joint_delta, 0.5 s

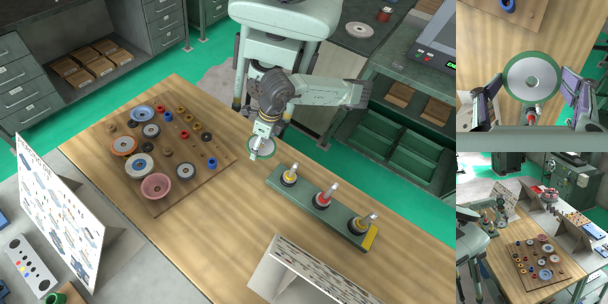R joints -79 110 56 115 56 108 50, 563 90 183, 0 -1 -100, -99 14 -1, 99. Torso joints 584. Base. Camera 1059 138 835, -54 -17 -82, -37 93 5

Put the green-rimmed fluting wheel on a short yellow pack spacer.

R402512552382554518763487 B500500500
